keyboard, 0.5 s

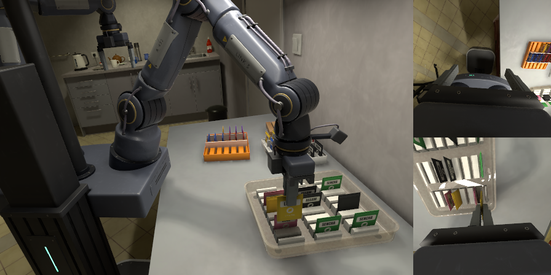R 144 366 441, 0 100 0, 6 0 -100, 5. L -369 119 1042, 0 100 0, 99 0 -14, 110. Base. Camera 500, -4 41 91, 99 11 0

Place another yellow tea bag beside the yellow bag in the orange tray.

R> a28 r12 w110 e18
